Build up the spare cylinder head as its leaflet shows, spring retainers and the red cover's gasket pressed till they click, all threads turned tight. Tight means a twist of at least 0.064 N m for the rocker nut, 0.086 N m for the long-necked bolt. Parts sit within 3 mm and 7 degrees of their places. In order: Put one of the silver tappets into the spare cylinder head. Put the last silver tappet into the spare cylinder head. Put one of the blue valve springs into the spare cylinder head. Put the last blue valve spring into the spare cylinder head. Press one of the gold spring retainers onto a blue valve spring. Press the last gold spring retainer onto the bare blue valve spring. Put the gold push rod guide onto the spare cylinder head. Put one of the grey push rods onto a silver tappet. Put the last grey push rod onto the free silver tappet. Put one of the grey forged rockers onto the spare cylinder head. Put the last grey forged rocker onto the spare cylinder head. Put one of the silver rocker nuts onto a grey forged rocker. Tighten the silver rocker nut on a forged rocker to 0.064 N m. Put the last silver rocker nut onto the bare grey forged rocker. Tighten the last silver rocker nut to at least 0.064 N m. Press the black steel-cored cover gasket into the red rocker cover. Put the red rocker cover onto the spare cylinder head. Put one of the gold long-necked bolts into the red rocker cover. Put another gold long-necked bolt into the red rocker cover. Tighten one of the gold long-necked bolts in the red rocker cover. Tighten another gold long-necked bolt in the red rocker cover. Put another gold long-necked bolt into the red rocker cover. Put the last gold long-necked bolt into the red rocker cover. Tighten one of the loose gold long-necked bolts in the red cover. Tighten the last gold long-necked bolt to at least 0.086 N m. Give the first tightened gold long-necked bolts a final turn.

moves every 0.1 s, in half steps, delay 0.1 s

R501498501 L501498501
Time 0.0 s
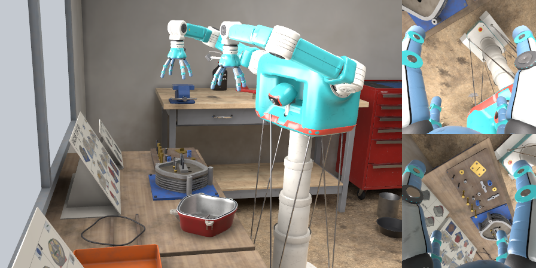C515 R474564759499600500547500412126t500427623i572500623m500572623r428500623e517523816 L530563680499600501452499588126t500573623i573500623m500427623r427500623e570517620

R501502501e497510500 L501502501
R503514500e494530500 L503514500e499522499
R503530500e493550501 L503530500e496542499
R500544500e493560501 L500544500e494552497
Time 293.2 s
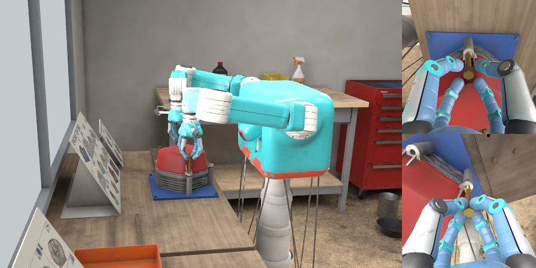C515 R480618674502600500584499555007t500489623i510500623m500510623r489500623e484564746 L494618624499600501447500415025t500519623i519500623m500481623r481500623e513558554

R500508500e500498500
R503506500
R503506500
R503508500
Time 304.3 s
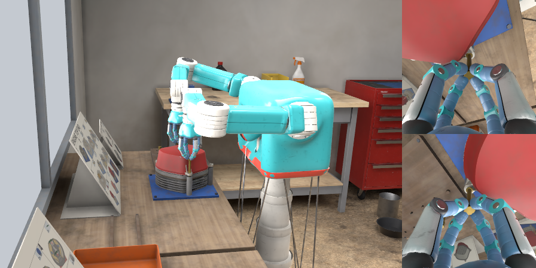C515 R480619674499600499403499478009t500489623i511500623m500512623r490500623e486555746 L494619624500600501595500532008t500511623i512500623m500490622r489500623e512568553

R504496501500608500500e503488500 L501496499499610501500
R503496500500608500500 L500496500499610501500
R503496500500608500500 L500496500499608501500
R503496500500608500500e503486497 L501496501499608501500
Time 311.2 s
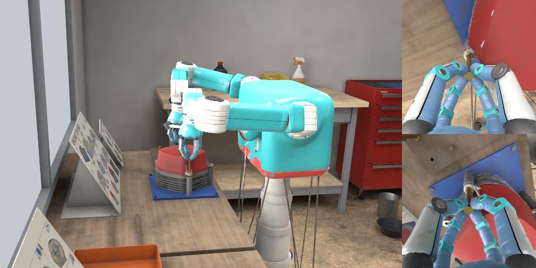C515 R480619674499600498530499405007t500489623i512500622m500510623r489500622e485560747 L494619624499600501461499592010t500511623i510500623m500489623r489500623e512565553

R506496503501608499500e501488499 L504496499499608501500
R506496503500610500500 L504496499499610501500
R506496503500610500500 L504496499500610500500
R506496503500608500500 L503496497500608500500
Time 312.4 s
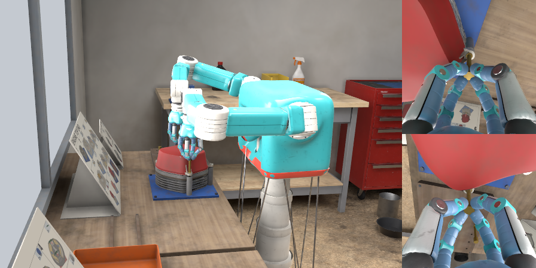C515 R480619674498600499417500556007t500489623i512500623m500510623r489500622e486554746 L494619624499600501588501452010t500511623i511500624m500489623r490500623e511570553

R503496500500610500500i484499491m499484490r516499490e503484497 L501496499499608501500i481501488
R503496500500602500500i484499491r516499491 L500496500499602501500
R503496500500562500500i484499491m499484490r516499490 L500496500499564501500
R503496500500522500500t500511494i486498492m499487492r514499492
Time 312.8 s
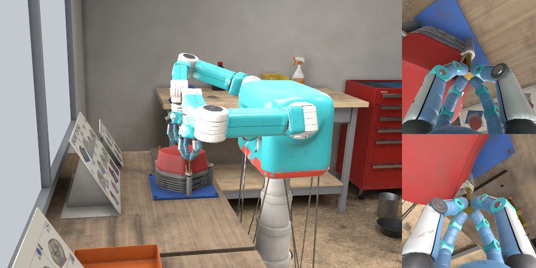C515 R480619674499600499478501598007t500489623i512500623m500510622r489500622e486551745 L494619624500600501531501405010t500511623i511500623m500488623r490500623e511571553

Ri486498492m499487492r514498492
Ri486498492m499487492r514498492 L501494499500500500500
Ri486498492m499487492r514498492
Ri486498492m499487492r514498492
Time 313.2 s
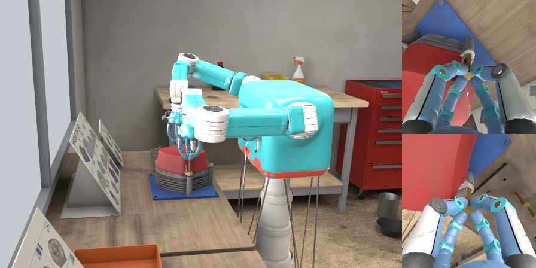C515 R480619674499600499482501598008t500489623i512500623m500510622r489500622e486551745 L494619624500600501527501404010t500511623i511500623m500488623r489500623e511571553

Ri486498493m499487493r514498492
Ri486498493m499487493r514498492
Ri486498492m499487492r514498492
R504496501t500510495i489498494m499489494r511498494
Ri489498494m499489494r511498494
Ri488498493r512498493
Rt500512493i486498492m499487492r514498492
Rt500513493i484498491m499485491r515498491
R503496500500498500500t500507497i492499496m500492496r508499496 Lt500494497i490500495m500509496r509500495
R503496500500496500500t500499500i500500501m500500501r500500501 L501496501499494501500t500501500i499500500m500501500r501500500
R504496501500472500500t500498500i502500500m500502500r498500500 L501496501499470501500t500502500i501500500m500499500r499500500
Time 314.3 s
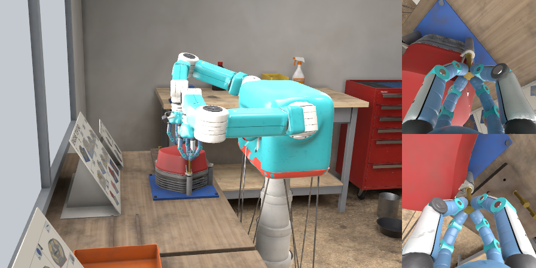C515 R480619674499600499481501598008t500488624i512500623m500510623r489500623e487551745 L494619624500600501528501404011t500512623i511500624m500488623r489500623e511571554

R504496501500434500500t500497500i503500500m500503500r497500500 L501496499500432500500t500502500i502500500m500497500r498500500
R503498500500406500500t500497500i503500499m500504499r496500499 L503496500500406500500t500503499i503500499m500496499r497500499e501492496
R501498499501396501500t500496500i504500500m500505500r496500500 L503496500500396500500t500504500i506500499m500495500r494500500
R501496499501392501500i503500499r497500500e497508497 L503498500500392500500i506500499m500497500r495500500
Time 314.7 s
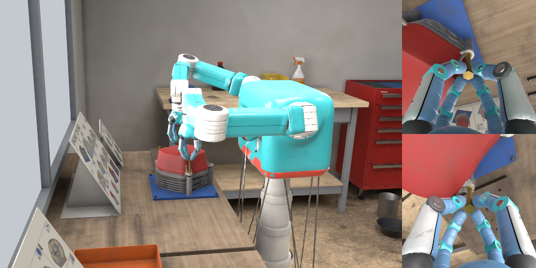C515 R481619674499600499434500575016t500484624i516500623m500514623r485500622e486554746 L494619624499600500573501432017t500515623i514500624m500485623r486500623e511570554

R503498500500390500500i501500500m500503500 L503498500501390499500i504500499
R501498501500392500500m500502500r498500500 L503498500503392500500i501500500
R501498501500392500500e499508501 L501498501500392500500
R501496499500392500500 L501498501500392500500
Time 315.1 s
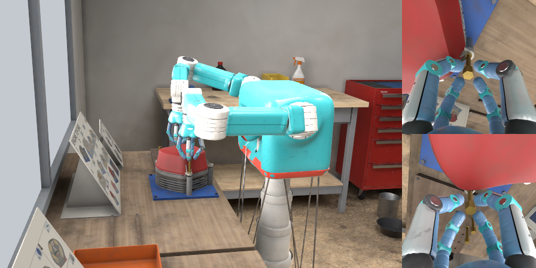C515 R481619675499600499400499502022t500482624i518500623m500517623r483500623e486556746 L494619624500600501600500507022t500518623i518500623m500483623r482500623e511569553

R501496499501392501500 L503496500500392500500
R501498501501392501500 L503496500500392500500e500488500
R501498501500392500500 L503498500500392500500
R503498500500392500500 L501498501500392500500
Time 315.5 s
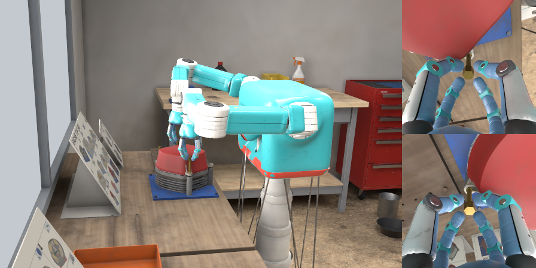C515 R480619674498600499430498428022t500482624i518500623m500518623r482500623e485558747 L494619624500600501563500578022t500518623i518500623m500483623r482500623e512567553

R503498500501390501500e499508499 L500498500500390500500
R501496499501390501500 L501496499500390500500
R503496500500392500500 L503496500500392500500
R503498500500392500500 L503496500500392500500
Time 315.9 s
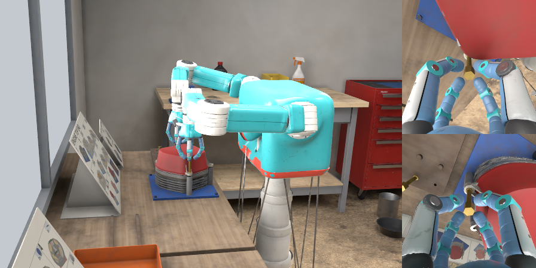C515 R481619674498600499505499400022t500482624i518500623m500518623r482500623e485560747 L494619624500600501485499599022t500518623i518500623m500483623r482500623e512566553

R501498501501392501500e500504500 L501498501500392500500e500486500
R500496500501392501500 L501498501500392500500
R503496500500392500500 L503496500500392500500
R503498500500390500500 L503496500500390500500
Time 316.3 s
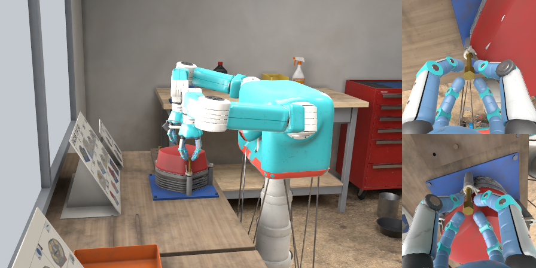C515 R480619674498600499577501436022t500482624i518500623m500518623r482500623e485562747 L494619624500600501418499557022t500518623i518500623m500483623r482500623e512563554

R501498501500390500500e500502500 L501498501500392500500
R501498501500392500500 L501498501500392500500
R503496500501392501500 L503498500500392500500
R503498500501392501500 L503498500500390500500
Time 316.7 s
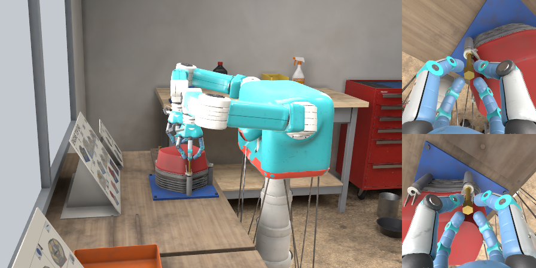C515 R481619675499600499599501513022t500482624i518500623m500518623r482500623e484563747 L494619624500600501402500478022t500518623i518500623m500483623r482500623e512562554

R501498499500392500500 L501498499500390500500
R500496500500392500500e500502503 L500496500500392500500
R501496501499392501500 L501496501500392500500
R501498501499416501500 L503498500500416500500
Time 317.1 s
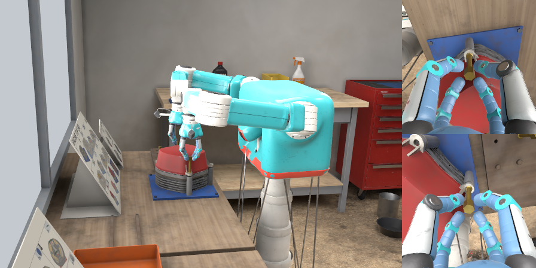C515 R480619674499600499558502581022t500482624i518500623m500518623r482500623e484564747 L494619624500600501450500413022t500518623i518500623m500483623r482500623e512559554

R501498501500460500500 L503498500500460500500
hold
hold
R503498500500500500500
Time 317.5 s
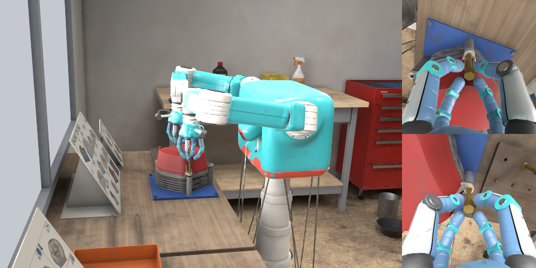C515 R481619674499600499533502594022t500482624i518500623m500518623r482500623e484565747 L494619624500600501476501403022t500518623i518500623m500483623r482500623e512559554

hold
Rt500506499i495500500m500496500r504500500 Lt500495500i495500500m500505500r505500500
R503498500500504500500 L501498499500504500500
R503496500500508500500t500506499i495500500m500495500 L503498500500508500500t500495500i495500500m500505500r505500500
R501496501501508501500t500500499i495500500m500495500r504500500 L501496501500508500500t500495500i495500500m500505500r506500500
R501498501501506501500t500499500i499500500m500495500r504500501 L501496501500506500500t500495500i495500500m500506500r501500500
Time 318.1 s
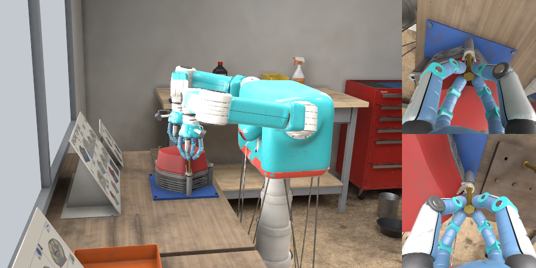C515 R481619674499600499537502593014t500486623i514500624m500514623r486500623e484565747 L494619624500600501472501404013t500512623i513500623m500487624r486500624e512559554

R503498500500506500500m500495500r504500500 L503498500500506500500t500500499i494500500m500501500
R503498500500526500500i501500499m500499500r505500500 L503498500500526500500t500496497i494500497m500506496r507500496
R501498501500558500500r506500500 L503498500500558500500t500491495i489500493m500513492r515500492
R500498500499584501500t500502499i497500499m500497499r502500499 L503498500501584501500t500490495i488500492m500515492r516500492
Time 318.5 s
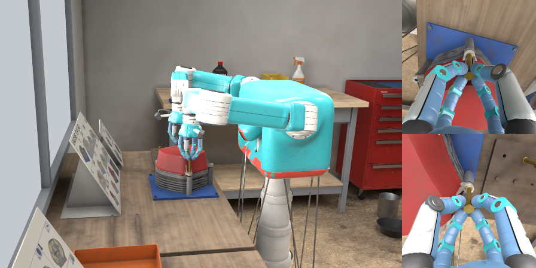C515 R481619674499600499551501586013t500485624i514500624m500511624r489500624e484565747 L494619624500600501457501410011t500512623i511500624m500488624r487500624e512560554

R500496500499600501500t500506497i490500496m500490495r508500495e501492501 L503498500501600501500
R501496501500606500500t500510495i484500493m500485492r514500491 L503496500499606501500t500490495i488500493m500514492
R501496501500608500500t500513493i481500489m500482488r519500487 L503496500499608501500t500489494i487500492m500516491r517500491
R500496503500608500500i483500490m500483490r519500488e501488501 L503496500500608500500t500488494i485500491m500517490r518500490e500506500
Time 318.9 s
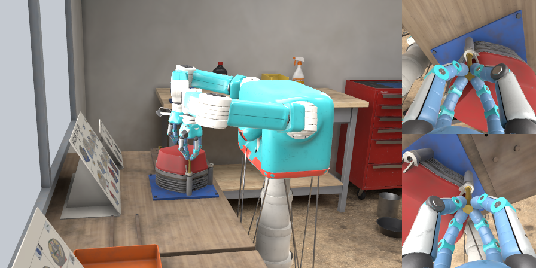C515 R481619674499600499596502528008t500486623i511500623m500508623r490500623e484564747 L494619624499600501407500463009t500511623i510500623m500489623r488500623e512562553

R500496503500610500500m500484490 L503496500500610500500t500487493i484500490m499518489r519500489
R500496503500610500500r518500490 L503496500499610501500
R500496506500610500500r518500489 L503496500499610501500m499518489
R501496507500608500500 L503496500499608501500
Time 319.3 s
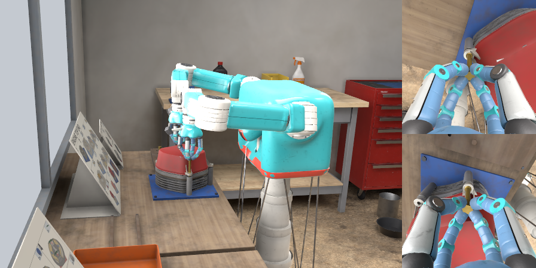C515 R481619674499600499586500448007t500487623i511500622m500508622r490500623e485562747 L494619624499600501410499544009t500511623i510500623m500489623r488500623e512564553

R501496507500608500500e504484504 L503496500500608500500
R503496509500610500500 L504496499500608500500
R504496507501610499500 L504496499499608501500
R504496507501610499500 L504496499499610501500
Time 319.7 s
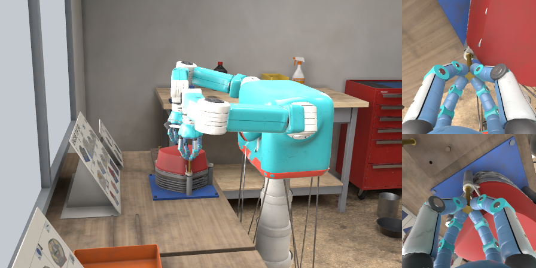C515 R480619674498600498521498402007t500487622i511500622m500508623r489500623e485560747 L494619624499600502470498596009t500511623i510500623m500489623r488500623e512566553

R507496507501608499500m499484490 L504496499499610501500
R507496507501608499500m499484490 L504496499499608501500
R507496507501608499500i484499491m498484490r518499489e503486500 L504496499499608501500e497500500
R508496506501608499500i484499491m498483490r518499489e503486503 L503496497499608501500
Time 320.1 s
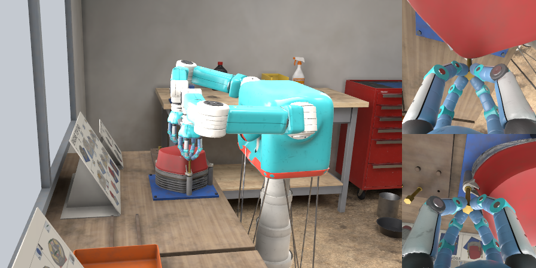C515 R480619674498600498442498418007t500487622i511500622m500508623r490500623e485558746 L494619624499600502550499586009t500511623i510500623m500489623r489500623e512567553

R510496504499608499500m498483490r518499489e503490500 L503496497499608501500
R510496504499608499500i483499490m498483490r518499489e504486501 L501496499499608501500i483501490m499517490r518501490
R511496503500608497500i483499490m498483490r518499489 L501496499499608501500
R510496502500608497500i483499490m498483490r518499489 L503496497499608501500
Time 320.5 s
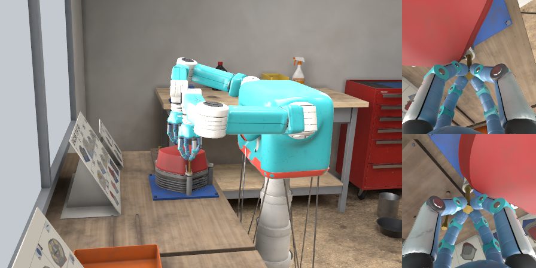C515 R480619674498600498401498487007t500487622i511500623m500508623r490500623e486555746 L494619624500600501598500522009t500511623i510500623m500489623r489500623e511569553

R510496502499608499500i483499490m498483489r517499489 L501496499499608501500
R511496500500608500500i483499490m498483490r518499489 L501496499500608503500
R510496499501608499500i483499490m497484490r518499489 L501496499500610503500i484501490m499518490r518501490
R509496497499608499500i483499490m497484490r517499489e501488496 L501496499499610501500i484501490m499518490r518501490
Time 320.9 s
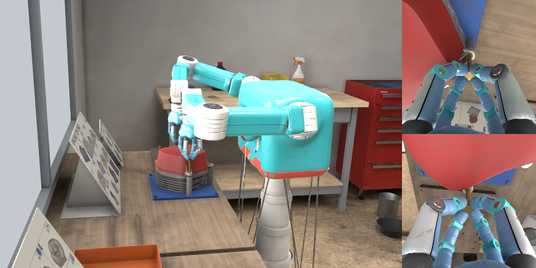C515 R480619675498600499423499564007t500487622i511500623m500508623r490500623e486554746 L494619624499600501582501443009t500511623i510500623m500489623r489500623e511570553

R507496499499608499500i483499490m497484490r517499489e503484497 L501496499499608501500i484501490m499518489r518501490
R506496497499584499500i483499490m497484490r517499489 L501496499500584500500t500487492i484501490m499518489r518501490
R506496497500540500500t499512494i483499490m497484490r517499490 L501496499500540500500i484501490m499518489r518501490
R506496497500510500500t499512494i483499490m497484490r517499490 Li484501490m499518489r518501490
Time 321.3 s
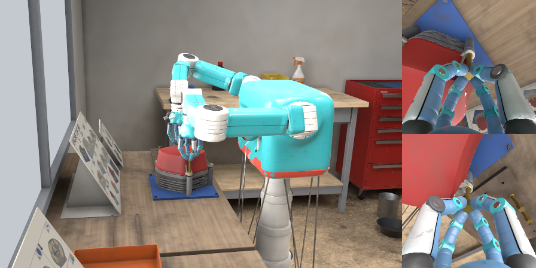C515 R480620675499600499480501598007t500487623i511500623m500508623r490500623e486551745 L494619624500600501528501404009t500510623i510500623m500489623r488500623e511571553

Rt499512493i483499490m497484490r517499489 Li484501490m499518489r518501490
Rt499512493i483499490m497484490r517499489 Li484501490m499518489r518501490
R503496500500500500500t499512493i483499490m497484490r517499489 Li484502490m499518489r518502490
Rt499512493i483499490m497484490r517499489 Li484502490m499518489r518502490
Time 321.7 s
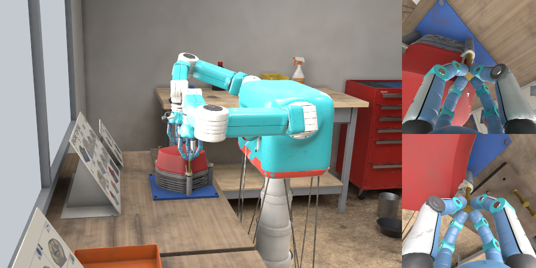C515 R480620675498600499482500598007t500487623i511500623m500508622r490500623e486551745 L494619624500600501527501404008t500510623i510500623m500489623r488500623e511571553

Rt499512493i484499490m497484490r517499489 Li484502490m499518489r518502490
Rt499512493i484499490m497485490r517499489 Li484502490m499518489r518502490
R504496499500498500500t500508496i490499494m498490494r511499494 Lt500492496i490501494m499511494r511501494
R503496497500494500500t500501499i498500499m500498499r502500499 L501496499500496500500t500499499i498500499m500502499r502500499
R504496496500478500500t500499500i501500500m500501500r499500500 L501496499500480500500t500501500i501500500m500499500r499500500
R504496496500440500500t500497500i502500500m500502500r498500500 L500496500500442500500t500502500i502500500m500498500r498500500
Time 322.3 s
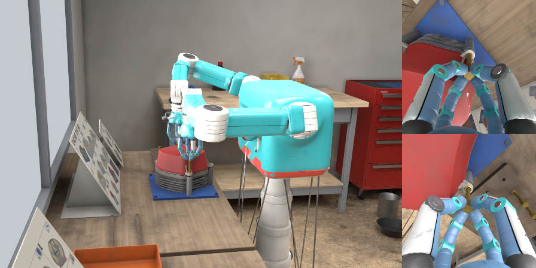C515 R480619675498600499475500597010t500485623i513500623m500509623r489500623e486552745 L494619624500600501534501406011t500512623i512500623m500487624r487500624e511571553

R504496499500408500500t500496500i503500500m500503500r497500500 L501496499500410500500t500503500i503500500m500497500r497500500
R503498500500396500500m500502499r497500499 L503498500501396501500t500505499i504500499m500495499r495500499
R501498499500394500500t500499500i502500500m500501499r497500500e499506501 L501498501500392500500t500504500i504500499
R501498499500392500500t500501500 L501498501501392499500t500503500i503500500m500497500r497500500
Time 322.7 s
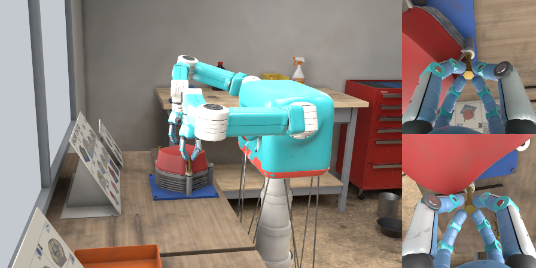C515 R481619674498600499416499555018t500482623i516500623m500514623r486500623e486554746 L494619624499600501588501453020t500516623i516500623m500484623r483500623e511570553

R501496499500390500500 L503498500501392499500
R501496501500390500500 L503498500500392500500
R501498501500392500500m500499499 L503496500500392500500
R503498500501392501500e499506501 L503496500500392500500
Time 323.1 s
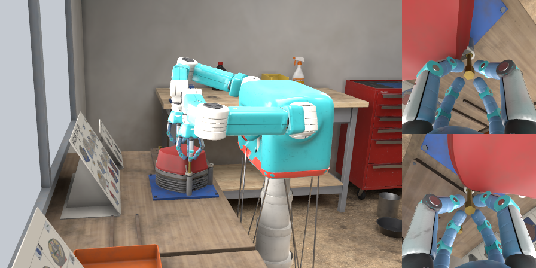C515 R480619675499600499403498475017t500483623i517500623m500514623r485500623e485557747 L494619624499600501595500533022t500518623i518500623m500482623r482500623e511569553

R503498500501392501500 L503498500500390500500
R503496500500392500500m500498499 L503498500500390500500
R503496500500392500500 L501496501500392500500
R503498500501390501500e499504499 L500496500501392501500
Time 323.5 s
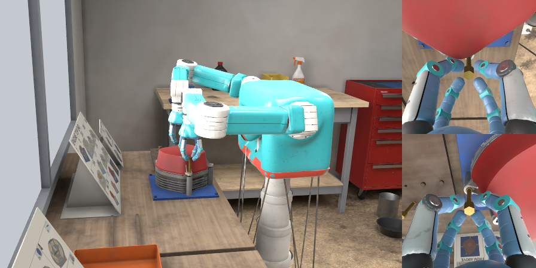C515 R480619674499600498452498412017t500483623i517500623m500514622r485500623e485559747 L494619624499600500540500592022t500518623i518500623m500482623r482500623e511568554

R503498500501390501500 L501498499501392501500
R503496500500392500500 L503498500501392499500e503490500
R501498501500392500500m500499500 L501498501501392499500
R501498501501392501500 L501496501500392500500
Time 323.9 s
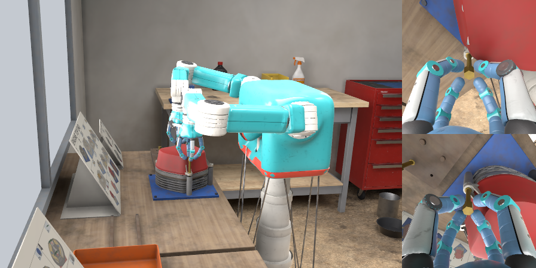C515 R480619674499600498532499405016t500483623i517500623m500513622r485500623e485560747 L494619624499600501460499592022t500517623i518500623m500482623r482500623e512566553

R503498500501392501500 L503498500500390500500
R503498500500392500500m500499500e500502500 L503498500500392500500
R500498500500392500500m500503500r498500500 L503496500500392500500
R500496500501392501500m500504501 L503496500500392500500
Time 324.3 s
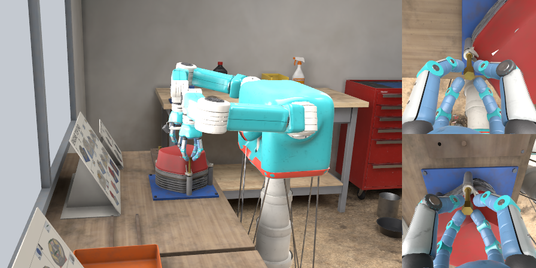C515 R480619674499600499591501459016t500483623i517500623m500513622r484500623e485562747 L494619624499600501406499533022t500517623i518500623m500482623r482500623e512565553

R503496500501390501500i501500500 L501498501500392500500
R503496500500390500500t500499501m500503501 L501498501500392500500
R501498501500392500500m500502500r499500500 L503498500501392499500e503486497
R501498501500392500500t500499500 L503498500501390499500
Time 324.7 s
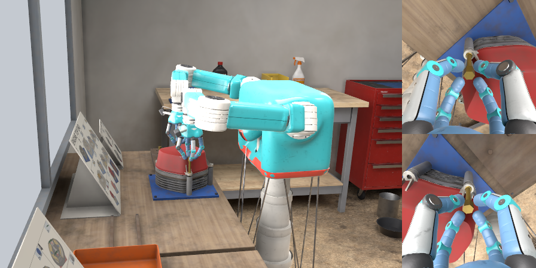C515 R481619674499600499592501539021t500482623i518500623m500517623r483500623e484564747 L494619624499600501411500454022t500517623i518500623m500482623r482500623e512563553

R503496500501392501500e499504499 L500496500500392500500
R500498500500392503500 L500498500500392500500
R500498500500408500500 L503498500500408500500
R503498500500450500500 L503496500500450500500
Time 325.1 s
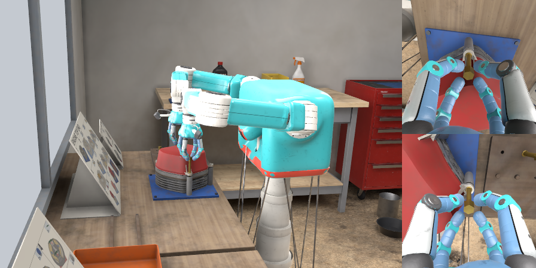C515 R480619674498600499538501592022t500482623i518500623m500518623r482500623e484565747 L494619624499600501469501405022t500517623i518500623m500482623r482500623e512560554

hold
hold
R501496501500504500500t500502500i497500500m500498500r503500500 L501498501500504500500t500498500i498500500m500503500r503500500
R501496501500506500500t500504500i495500500m500495500r505500500 L501498501500506500500t500496500i495500500m500505500r505500500
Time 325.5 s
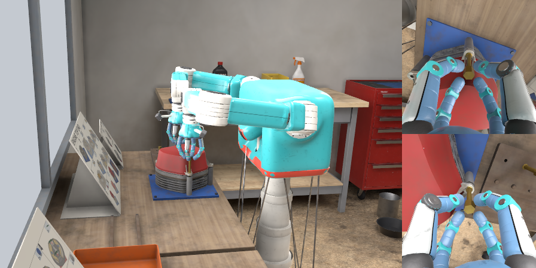C515 R480619674498600499533502594022t500482623i517500623m500517623r483500623e484566747 L494619624499600501475501403022t500517623i517500623m500483623r482500623e512560554

R503498500500508500500t500504500i495500500r505500500 L503498500500506500500t500496500m500506500r505500500
R503498500500508500500t500504500i495500500m500495500r506500500 L503498500500506500500t500496500i495500500m500506500r506500500
R503498500500506500500t500505500i495500500m500495500r506500500 L501498499500508500500t500496500i495500500m500506500r506500500
R501498501500512500500t500499500i499500500m500495500r506500500 L501498499500514500500t500496500i495500500m500501499r501500499
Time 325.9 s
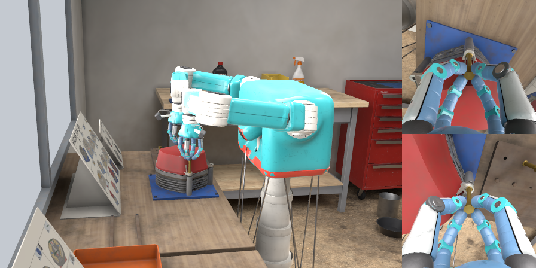C515 R480619674498600499538502592012t500486624i513500624m500512623r489500624e484565747 L494619624499600501470501405012t500512623i513500624m500488624r487500624e512560554

R501498501500540500500t500501499i497500499m500499499r503500499e501492501 L503498500499540501500t500496498i493500497m500508496r508500496
R501498501500568500500t500511494i483500491m500486492r515500491 L503498500499568501500t500487492i479500486m500523485r523500486
R500498500500588500500t500519489i473500482m500476483r525500482 L501498501500588500500t500480485i469500475m500533475r533500475
R501496501500598500500t500520488i472500480m500475483r526500480 L501496501500600500500
